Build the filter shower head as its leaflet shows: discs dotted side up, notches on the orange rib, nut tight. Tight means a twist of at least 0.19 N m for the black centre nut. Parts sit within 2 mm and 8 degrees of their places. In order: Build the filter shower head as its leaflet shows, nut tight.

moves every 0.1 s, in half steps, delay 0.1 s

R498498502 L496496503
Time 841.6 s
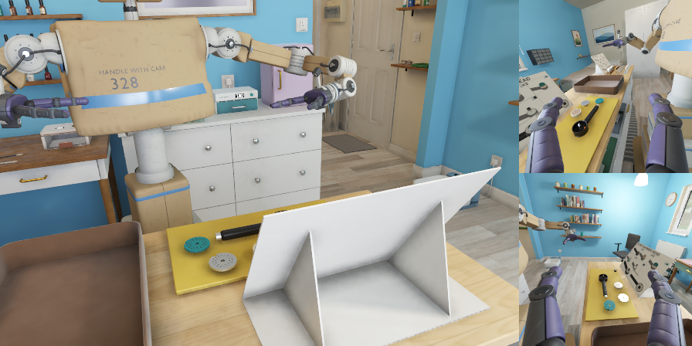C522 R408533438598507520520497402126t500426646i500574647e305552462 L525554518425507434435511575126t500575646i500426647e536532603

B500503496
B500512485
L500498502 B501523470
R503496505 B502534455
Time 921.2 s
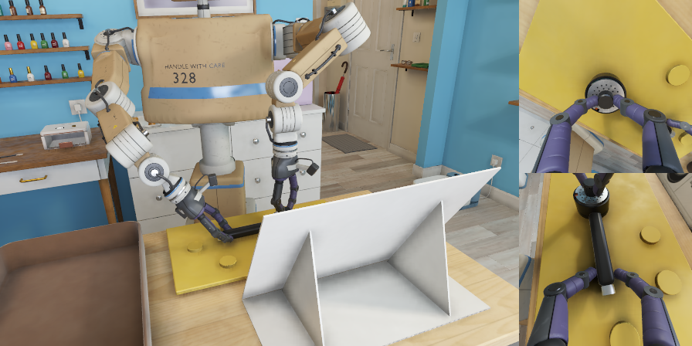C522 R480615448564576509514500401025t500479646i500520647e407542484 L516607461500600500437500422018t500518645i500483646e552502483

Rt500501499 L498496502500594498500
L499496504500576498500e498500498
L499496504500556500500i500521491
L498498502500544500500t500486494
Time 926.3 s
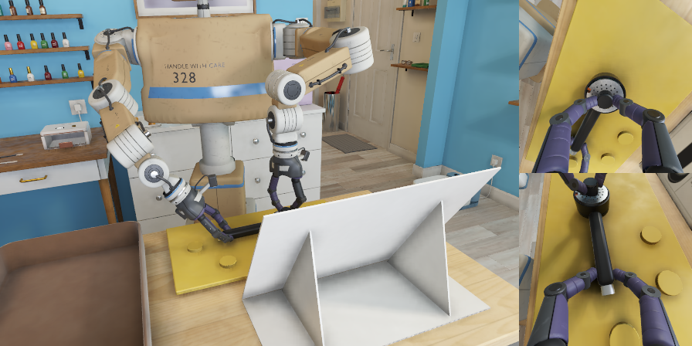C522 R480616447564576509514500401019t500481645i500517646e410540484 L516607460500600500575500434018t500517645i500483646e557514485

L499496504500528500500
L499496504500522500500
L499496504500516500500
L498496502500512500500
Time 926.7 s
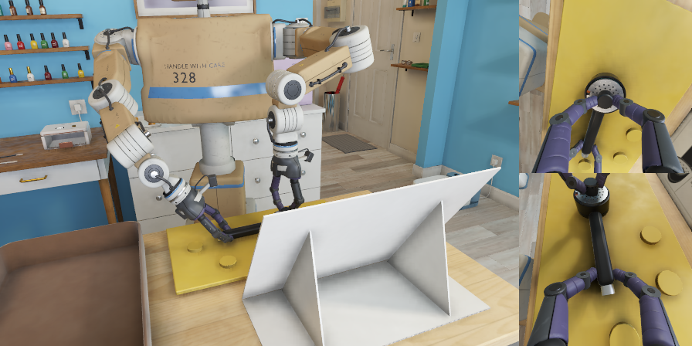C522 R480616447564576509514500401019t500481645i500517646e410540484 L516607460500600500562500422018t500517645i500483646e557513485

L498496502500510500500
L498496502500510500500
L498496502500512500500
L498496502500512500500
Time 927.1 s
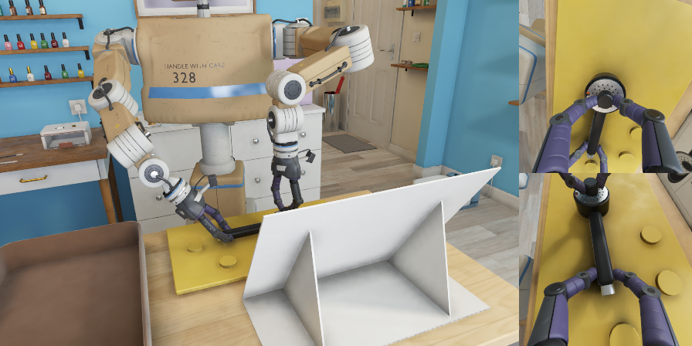C522 R480616447564576509514500401019t500481645i500517646e410540484 L516607460500600500556500417018t500517645i500483646e557513485

L498496502500512500500
L498496502498512500500
L499496504498512500500
L499496504500512498500
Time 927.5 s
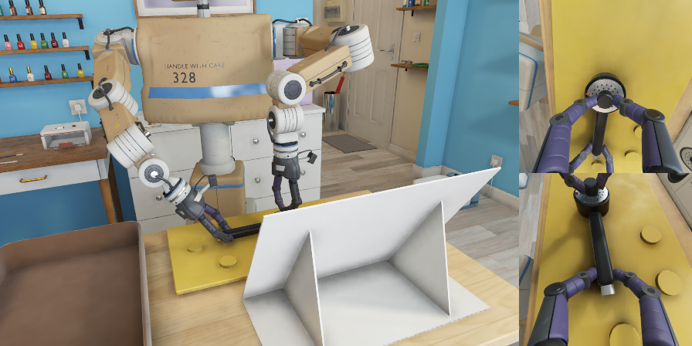C522 R480616447564576509514500401019t500481645i500517646e410540484 L516607460500600500549500413018t500517645i500483646e557513485

L498496502500510498500
L498496502500510500500
L498496502500512500500
R497496505500500500500 L498498502500498500500
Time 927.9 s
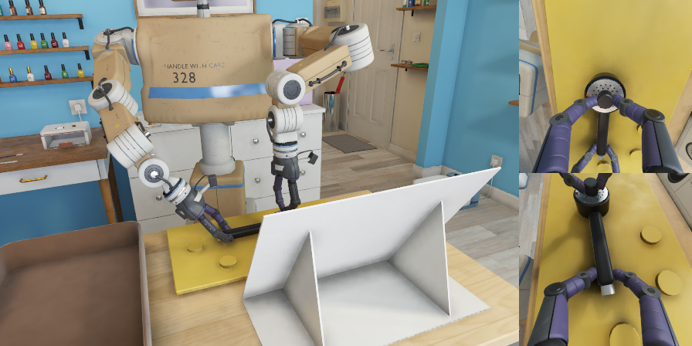C522 R480616447564576509514500401019t500481645i500517646e410540484 L516607460500600500543500410018t500517645i500483646e557513485

hold
hold
hold
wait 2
L498496502500504498500
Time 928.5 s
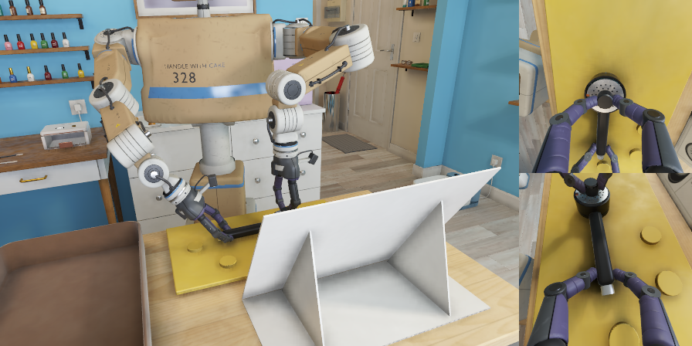C522 R480616447564576510515500401019t500481645i500517646e410540484 L516607460500600500544500410018t500517645i500483646e557513485

L498496502500506498500
L498496502500508500500
L498496502500510500500
R497496507 L499498504500510500500
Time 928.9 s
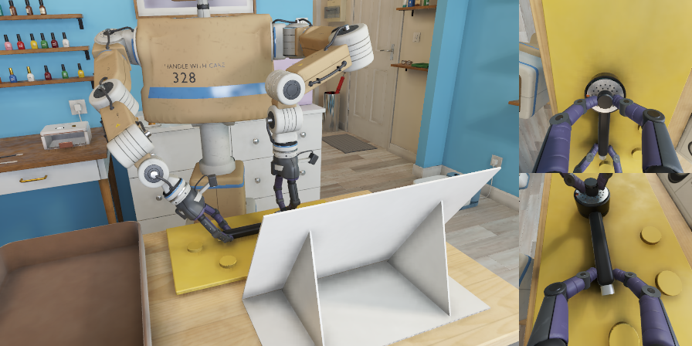C522 R480616447564576510515500401019t500481645i500517646e410540484 L516607460500600500541500409018t500517645i500483646e557513484

L499496504500512500500
L499496504500510500500
L498498502500508500500
L498498502500506500500
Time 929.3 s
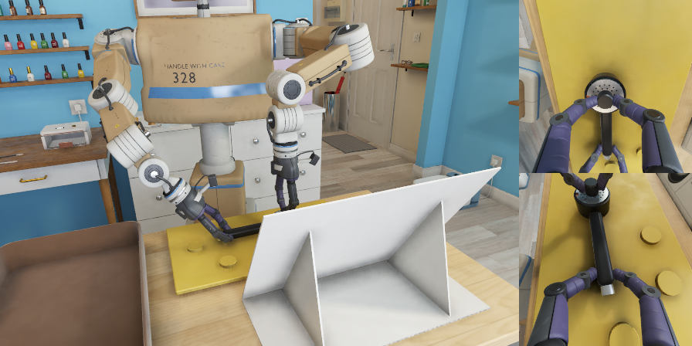C522 R480616447564576510515500401019t500481645i500517646e410540484 L516607460500600500535500406018t500517645i500483646e557512484

L498496502500498500500
hold
hold
hold
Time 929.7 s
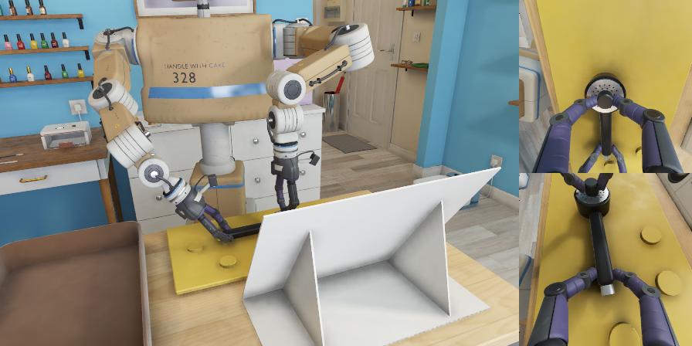C522 R480616447564576510515500401019t500481645i500517646e410540484 L516607460500600500536500407018t500517645i500483646e557512484

hold
R497494507t500514494i500479491 Lt500486494i500521491
R497492507t500502499i500496499 L499494504t500498499i500504499
Rt500498500i500502500 Lt500502500i500498500
R497490507t500497500i500504500 L498492502t500503500i500496500
R497484507t500493500i500509500 L498484502t500507500i500492500
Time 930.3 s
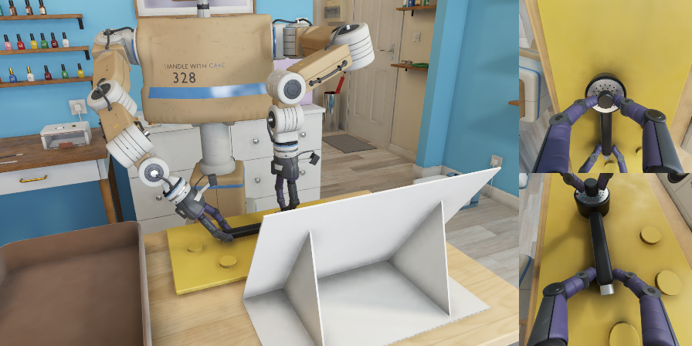C522 R480615447564576509515500401021t500479646i500517646e409541484 L517607460500600500536500407020t500519646i500482646e557512484

R497472507t500490500i500511500 L499470504t500511500i500490500
R494454509t500494500i500508500 L498450511t500508500i500493500e505460503
R489436516 L500436522e507442507
R480428524 L504434542e517444513
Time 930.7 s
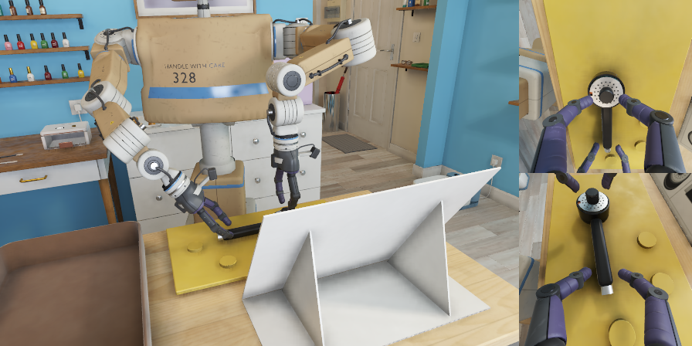C522 R480610448564576509514500401041t500470646i500528647e404541483 L517601461500600500535500406040t500529646i500472646e558508485

R474430532 L508444560e522448518
R467438537 L509456567e524460520
R464444542e440492496 L509466564
R464448542e438480494 L505478544
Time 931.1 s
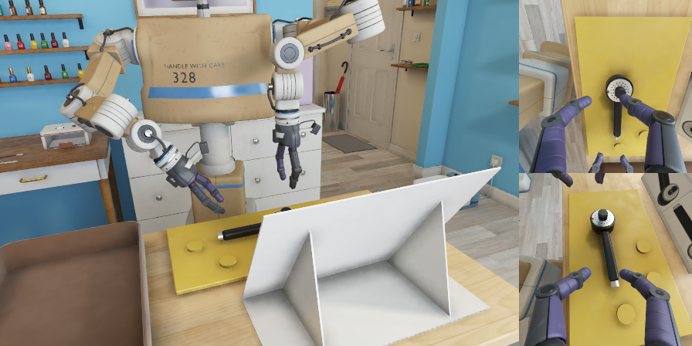C522 R474596453564576508514499401042t500470646i500529646e391544483 L518589472500600499535499406042t500530646i500471646e563496489

R467454539e445472493 L503488524
R477468527e464476495
R489482516e483484495
R498492509e497492496 L498498502
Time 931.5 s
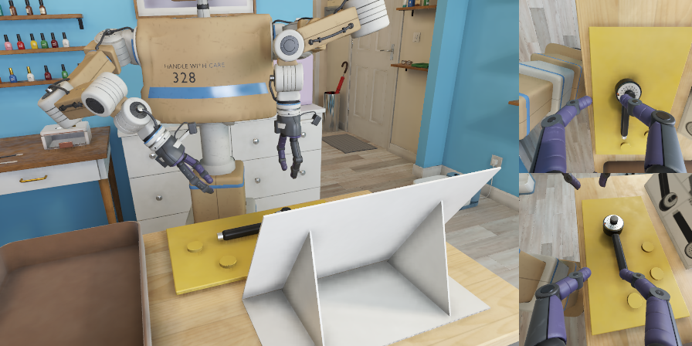C522 R468587460564576508514499401042t500470646i500529646e379540483 L519587478500600500535500406042t500530646i500471646e566494491

hold
hold
hold
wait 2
R497496505
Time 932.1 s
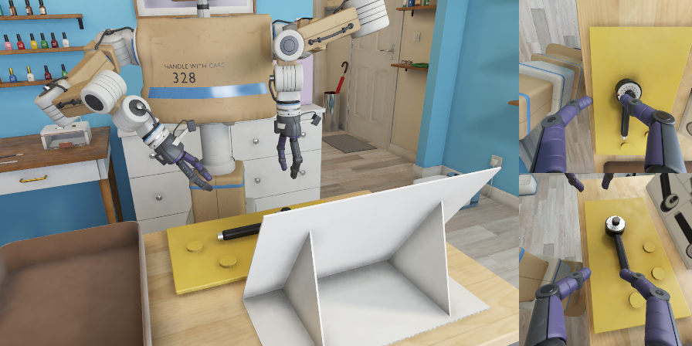C522 R468587461564576509514500401042t500470646i500529646e378539482 L519587478500600500535500406042t500530646i500471646e566495490

hold
hold
R498496502
hold
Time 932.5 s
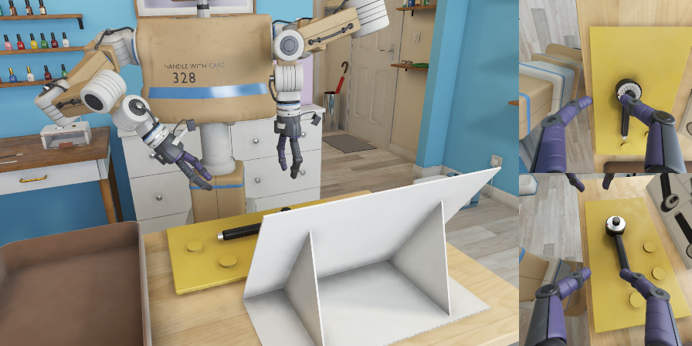C522 R468586461564576509514500401042t500470646i500529646e378539482 L519587478500600500535500406042t500530646i500471646e566495490

hold
hold
hold
hold
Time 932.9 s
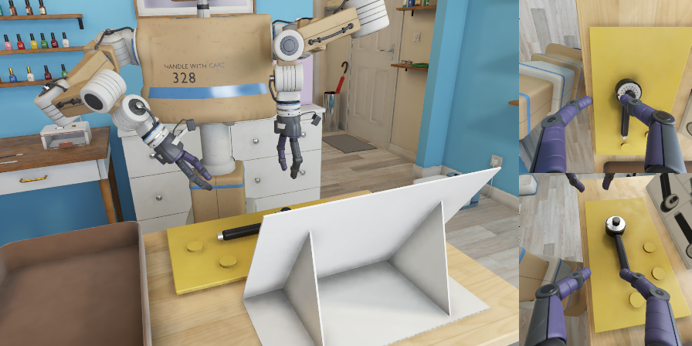C522 R468586461564576509514500401042t500470646i500529646e378539482 L519587478500600500535500406042t500530646i500471646e566495490

hold
hold
hold
hold
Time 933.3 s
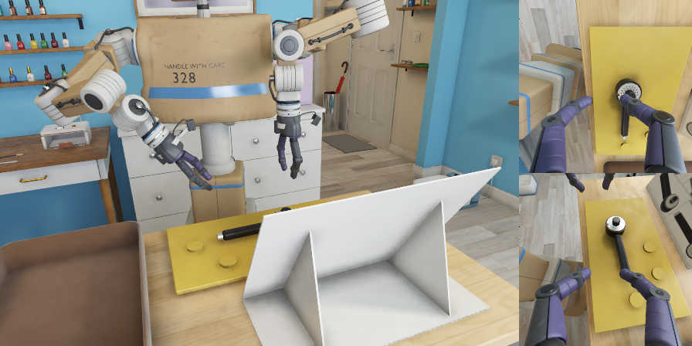C522 R468586461564576509514500401042t500470646i500529646e378539482 L519587478500600500535500406042t500530646i500471646e566495490

done
